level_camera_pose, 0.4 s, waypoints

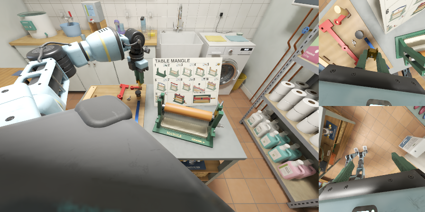R 413 246 -152, -1 100 -1, 71 0 -70, 110. L -109 374 567, -1 100 0, 70 1 -71, 27. Base. Head 45 46. Camera 574, 0 72 70, 100 0 0
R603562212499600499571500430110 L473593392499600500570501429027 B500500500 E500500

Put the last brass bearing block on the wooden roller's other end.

L497577364499600499592501462017
